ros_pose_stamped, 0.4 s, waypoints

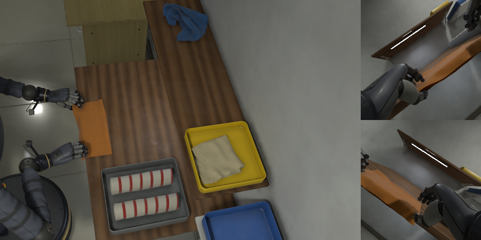R 389 4 895, 66 21 -72, 71 15 69, 35, tips 15 21 124, 21 72 125, 4 72 125, -13 73 121, -27 75 109. L 403 258 858, 70 -21 -68, -66 19 -73, 30, tips 16 -28 124, 21 -68 126, 4 -78 126, -13 -72 122, -28 -67 109. Base. Camera 442 -819 2424, 23 50 -84, 96 -24 12
right_pose: {position: {x: 0.3889, y: 0.0035, z: 0.8948}, orientation: {x: 0.575, y: 0.729, z: 0.308, w: 0.207}}
right_gripper: {position: 0.0355}
right_thumb: {thumb_x: 0.0149, thumb_y: 0.0214, thumb_z: 0.1243}
right_index: {index_x: 0.0210, index_y: 0.0720, index_z: 0.1252}
right_middle: {middle_x: 0.0040, middle_y: 0.0718, middle_z: 0.1250}
right_ring: {ring_x: -0.0127, ring_y: 0.0728, ring_z: 0.1214}
right_little: {little_x: -0.0273, little_y: 0.0748, little_z: 0.1094}
left_pose: {position: {x: 0.4031, y: 0.2578, z: 0.8581}, orientation: {x: -0.551, y: 0.734, z: -0.319, w: 0.237}}
left_gripper: {position: 0.0296}
left_thumb: {thumb_x: 0.0156, thumb_y: -0.0285, thumb_z: 0.1244}
left_index: {index_x: 0.0212, index_y: -0.0676, index_z: 0.1265}
left_middle: {middle_x: 0.0037, middle_y: -0.0785, middle_z: 0.1255}
left_ring: {ring_x: -0.0126, ring_y: -0.0715, ring_z: 0.1216}
left_little: {little_x: -0.0277, little_y: -0.0669, little_z: 0.1091}
base: {forward: 0.0000, left: 0.0000, turn_left: 0.000}

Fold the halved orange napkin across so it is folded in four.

right_pose: {position: {x: 0.3890, y: 0.0035, z: 0.8948}, orientation: {x: 0.575, y: 0.729, z: 0.308, w: 0.207}}
right_thumb: {thumb_x: 0.0151, thumb_y: 0.0219, thumb_z: 0.1243}
right_index: {index_x: 0.0210, index_y: 0.0716, index_z: 0.1251}
right_middle: {middle_x: 0.0041, middle_y: 0.0719, middle_z: 0.1249}
right_ring: {ring_x: -0.0126, ring_y: 0.0724, ring_z: 0.1213}
right_little: {little_x: -0.0274, little_y: 0.0744, little_z: 0.1094}
left_pose: {position: {x: 0.4039, y: 0.2566, z: 0.8653}, orientation: {x: -0.551, y: 0.734, z: -0.318, w: 0.236}}
left_gripper: {position: 0.0184}
left_thumb: {thumb_x: 0.0148, thumb_y: -0.0347, thumb_z: 0.1244}
left_index: {index_x: 0.0213, index_y: -0.0559, index_z: 0.1260}
left_middle: {middle_x: 0.0036, middle_y: -0.0784, middle_z: 0.1256}
left_ring: {ring_x: -0.0128, ring_y: -0.0718, ring_z: 0.1216}
left_little: {little_x: -0.0277, little_y: -0.0587, little_z: 0.1091}
base: {forward: 0.0001, left: 0.0000, turn_left: 0.000}
